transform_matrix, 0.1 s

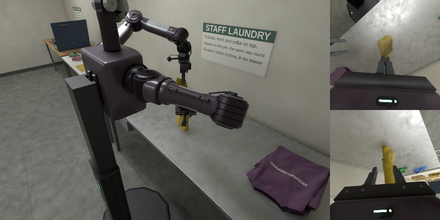R 383 -108 1078, 46 47 -76, -73 68 -2, 44. L 502 52 1206, 0 1 -100, 64 77 1, 2. Base. Camera -244 -774 1693, 49 69 -54, 80 -60 -4
right matrix: -0.508 -0.730 0.458 0.383 -0.562 0.684 0.466 -0.108 -0.653 -0.020 -0.757 1.078; gripper: 0.044
left matrix: -0.772 0.636 0.001 0.502 0.636 0.772 0.007 0.052 0.004 0.007 -1.000 1.206; gripper: 0.002
base: 0.000 0.000 0.000

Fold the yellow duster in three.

right matrix: -0.503 -0.665 0.553 0.385 -0.484 0.746 0.457 -0.090 -0.717 -0.038 -0.696 1.071
left matrix: -0.839 0.544 0.005 0.510 0.544 0.839 0.000 0.048 -0.004 0.003 -1.000 1.205; gripper: 0.004
